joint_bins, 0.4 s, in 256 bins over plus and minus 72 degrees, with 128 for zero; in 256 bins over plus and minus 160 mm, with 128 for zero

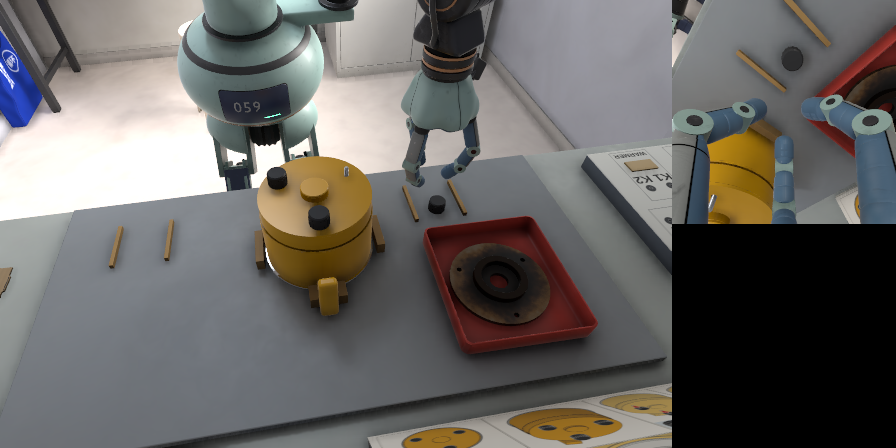R joints -29 31 98 -6 44 22, 441 250 116, 1 0 -100, 98 19 1, 35, tips 0 -25 146, 22 12 146, -22 13 146. Torso joints 273. Base. Camera 881 52 518, -66 9 -74, 16 99 -2

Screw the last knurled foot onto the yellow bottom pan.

123 138 128 127 120 68 62 128 128 128 128 128 128 128 128 128 128 128 128 128
